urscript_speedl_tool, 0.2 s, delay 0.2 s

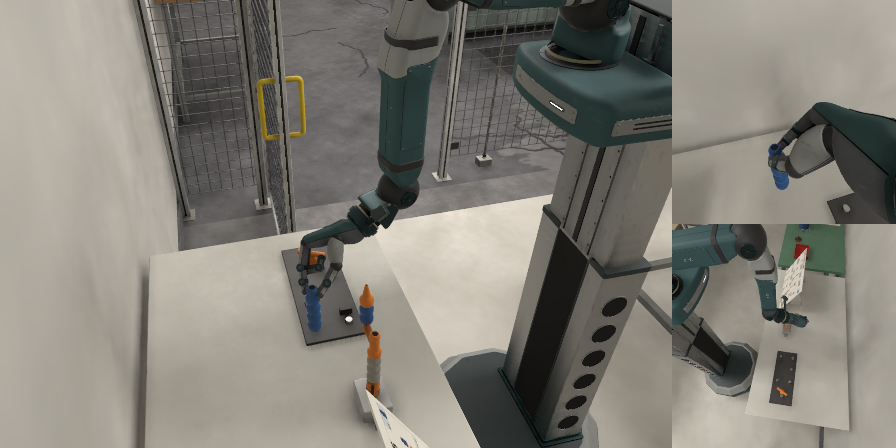R -53 695 727, -22 70 -68, -95 0 31, 5, tips 15 31 124, 16 58 126, 6 45 63. Camera 1740, -1 60 80, 100 2 0

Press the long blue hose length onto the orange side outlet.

speedl(in_tool([0.038, -0.199, -0.037, 0.20, 0.03, -0.18]), a=5)
rq_move(255)
set_thumb([0.000, 0.000, 0.000])
set_index([0.000, 0.000, 0.000])
set_middle([0.000, 0.000, 0.000])
